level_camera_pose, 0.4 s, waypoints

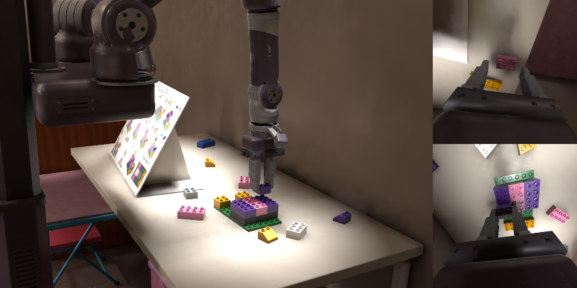R 117 399 1074, 1 100 0, -86 0 -50, 30. L -253 421 1707, 0 100 0, -46 0 89, 67. Base. Camera 481, 0 27 96, 100 -2 0
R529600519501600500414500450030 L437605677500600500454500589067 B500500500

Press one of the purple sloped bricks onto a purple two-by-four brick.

R530601519500600500414500449021
